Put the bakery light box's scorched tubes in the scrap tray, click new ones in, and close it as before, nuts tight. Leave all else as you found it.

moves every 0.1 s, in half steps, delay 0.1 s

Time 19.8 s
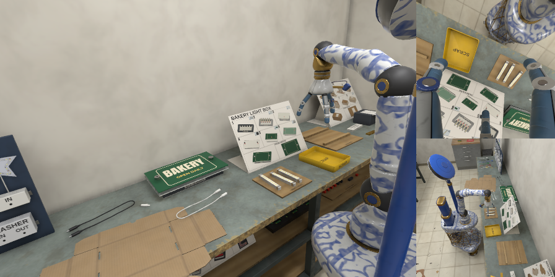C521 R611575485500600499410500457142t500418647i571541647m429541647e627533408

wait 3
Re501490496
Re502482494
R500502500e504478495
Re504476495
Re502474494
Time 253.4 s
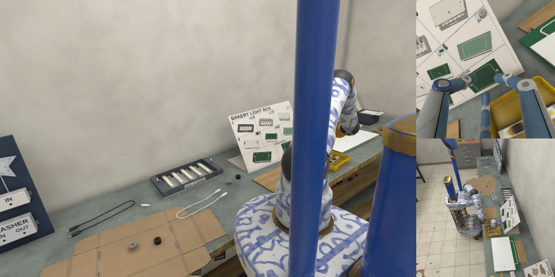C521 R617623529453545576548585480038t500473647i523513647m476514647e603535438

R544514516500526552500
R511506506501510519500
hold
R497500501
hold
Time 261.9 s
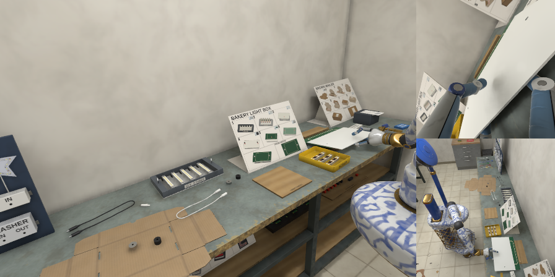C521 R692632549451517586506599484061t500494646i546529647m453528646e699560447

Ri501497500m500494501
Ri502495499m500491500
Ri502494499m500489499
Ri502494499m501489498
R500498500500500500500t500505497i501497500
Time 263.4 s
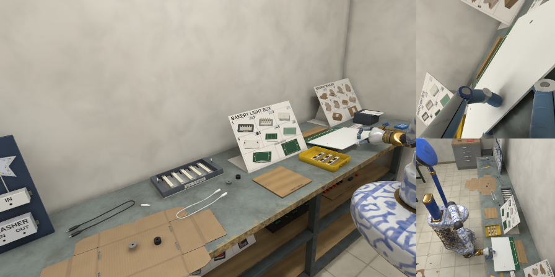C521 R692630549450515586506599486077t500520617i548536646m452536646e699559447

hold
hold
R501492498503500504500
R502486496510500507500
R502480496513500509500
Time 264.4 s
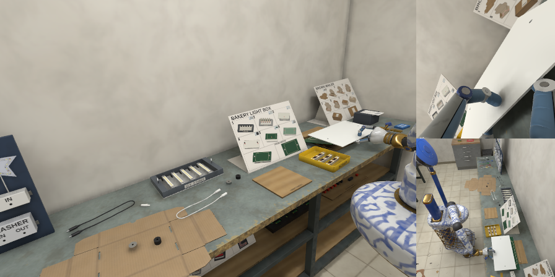C521 R693625548450500587498600499076t500520618i548535646m453535647e702562445

hold
hold
R500498500503500504500
hold
hold
hold
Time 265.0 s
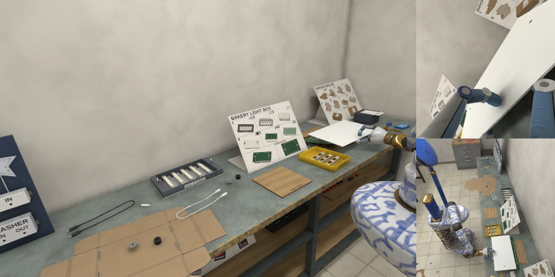C521 R693624548450498587497600500076t500520618i548535646m453536647e702563445

R507490486
R515482472
R518480469
R516482474
R510488485
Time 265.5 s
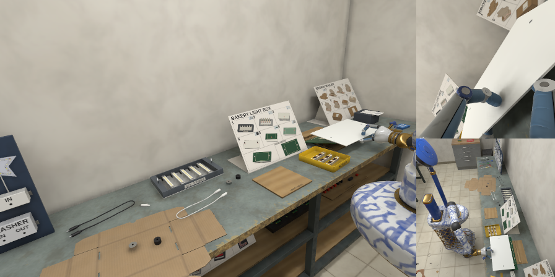C521 R696622543450498587497600500076t500520618i548535646m453536647e704559443

R504494493501500503500
hold
R498498499
hold
B500502500
B499506500
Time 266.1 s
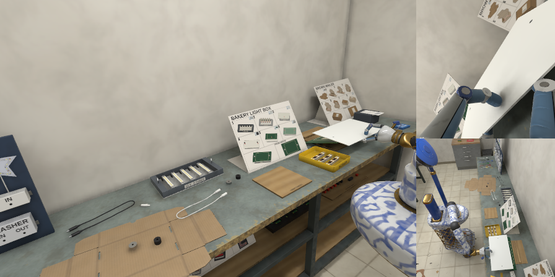C521 R697620541451498587497600500076t500520617i548535646m453536647e705557441

B499511500
B499515500
B498519500
B497523500
B497528500
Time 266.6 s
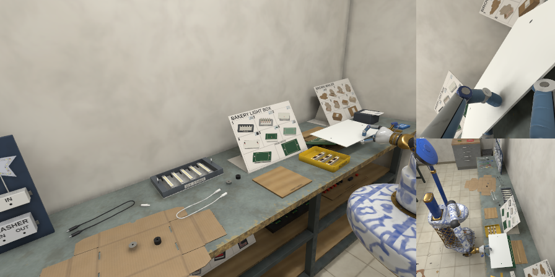C521 R692621538451498587497600500076t500520618i548535646m453536647e700557437

B497532500
B497536501
B496539501
B496542500
B495545500
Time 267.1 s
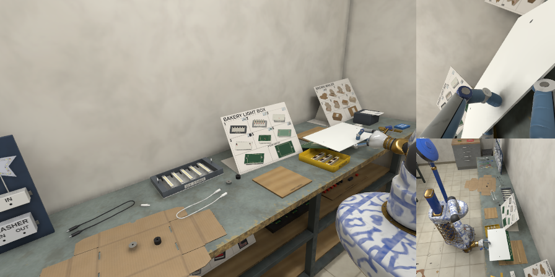C521 R677621527451498587497600500076t500520617i548535646m453535647e685557427

B495548500
B495551500
R498498499 B495553500
B494555501
B494557501
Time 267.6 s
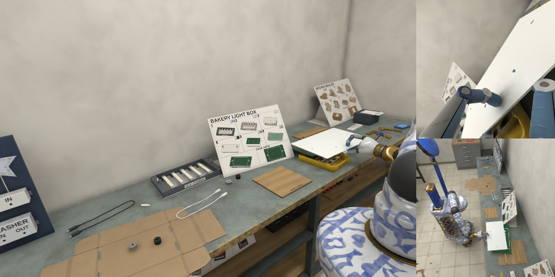C521 R655620511451498587496600500075t500520617i548535646m453535647e663557411

B494558500
B495559500
B494560500
B494560500
B494560500
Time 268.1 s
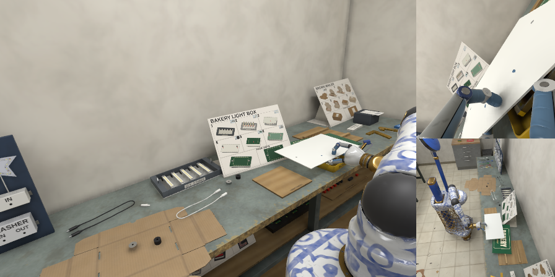C521 R631620494450498587496600500075t500520617i548535646m453535647e637558392

R500500500 B494561500
B494560501
B494559501
B494557500
B494556500
